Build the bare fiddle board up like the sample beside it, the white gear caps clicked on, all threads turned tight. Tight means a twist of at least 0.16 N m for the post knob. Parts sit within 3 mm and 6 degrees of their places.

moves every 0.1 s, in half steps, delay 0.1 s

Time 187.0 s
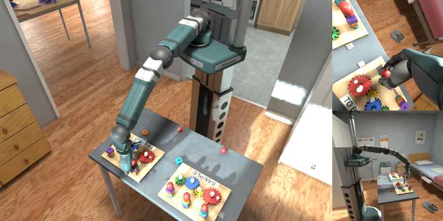C542 R462730410511580559485560421035t515522625i521571626m504572626e496624467

R512498507500378500500
R510498511500380500500
R510500513500380500500
R505500513500378500500
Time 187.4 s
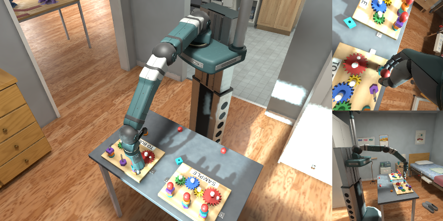C542 R462730411461580546551560438035t515522625i521571626m504572626e499618465

R503500514500378500500
R498500514503380499500
R495498515503378499500
R492500514500378500500
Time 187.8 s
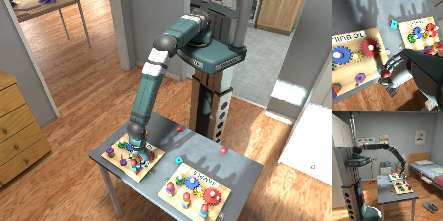C542 R462730412440580500580560500035t515522625i521571626m504572626e500609464

R491500511500378500500
R492500508500404500500
R497500503500450500500
hold
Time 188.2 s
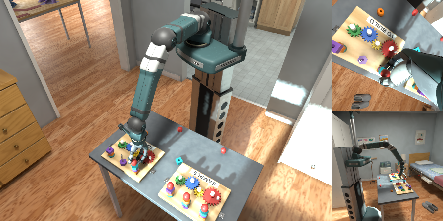C542 R461730413459580456555560558035t515522625i521571626m504572626e498604466

hold
hold
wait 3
R499500502
hold
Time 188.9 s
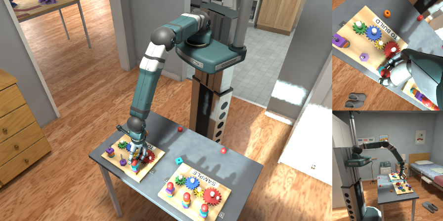C542 R461730412462580454551560561035t515522625i521571626m504572626e498603466

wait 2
R500502500500502500500t500506500i500494500m500494500
R500502500500506500500
R501500498500514500500t500506500i500493500m500494500
R503500499500524500500t500501499i500498499m500498499
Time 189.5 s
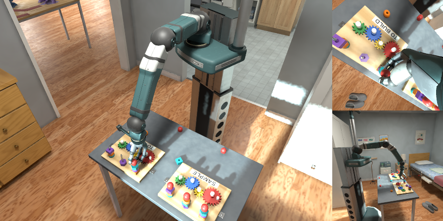C542 R461730413461580454552560560028t515525625i521568626m504568626e498604466

R506500496500546500500t500505499i500496499m500498499
R507500494500570500500t501510497i499494498m500497498
R507500490500594500500t501513497i499493498m500496498
R507500488500608500500
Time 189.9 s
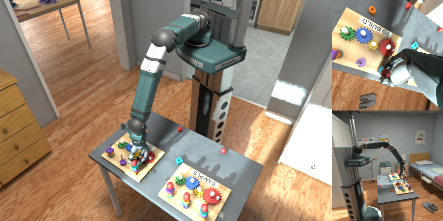C542 R462730413448580469569560541026t515525624i521566626m504567626e499605465

R504500486500616500500i500493498
R502500486500618500500
R498498484499618502500
R495498487499618502500
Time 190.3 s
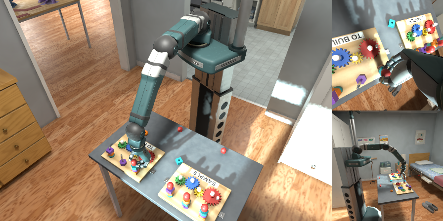C542 R462730412442580517577560479025t515526624i521566625m504567625e500612464

R492498488499618502500
R490500489499620502500
R489500491499620502500
R487498494499618502500
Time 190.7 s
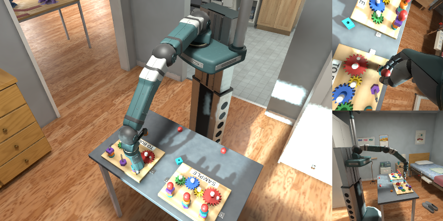C542 R462730411474580555534560428025t515526624i522566625m504567625e498621465

R486498496499618502500
R485500500500618500500
R486498503500620500500
R487498505500620500500
